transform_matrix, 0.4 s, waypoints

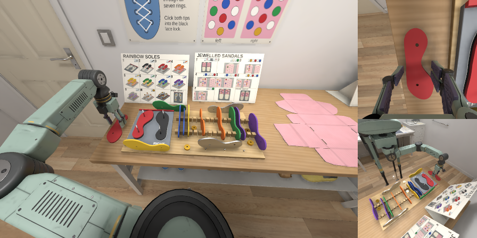R 660 361 32, -1 -1 -100, -9 -100 1, 64. Base. Head 3 45. Camera 237 4 496, 71 4 -71, 5 -100 0
matrix: 0.996 -0.094 -0.008 0.660 -0.094 -0.996 -0.006 0.361 -0.008 0.006 -1.000 0.032; gripper: 0.064
base: 0.000 0.000 0.000
head: 0.051 0.785

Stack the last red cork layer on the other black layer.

matrix: 0.993 -0.121 -0.002 0.676 -0.121 -0.993 0.002 0.368 -0.002 -0.002 -1.000 0.034
